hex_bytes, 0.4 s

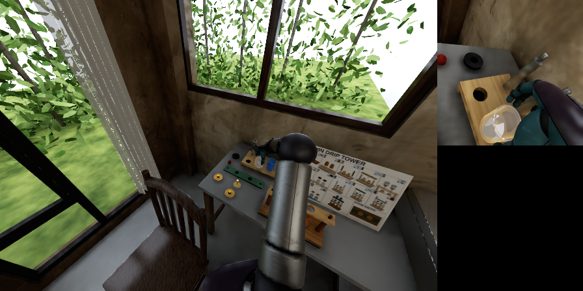R 274 667 705, 0 100 0, -11 0 99, 68, tips 15 5 124, 24 88 126, 6 88 126, -10 40 66, -22 39 60. Base. Camera 1529, 0 62 79, 100 0 0

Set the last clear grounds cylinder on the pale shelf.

7F98008728008008004B0800800800800800800800800800800800800800800800800800800
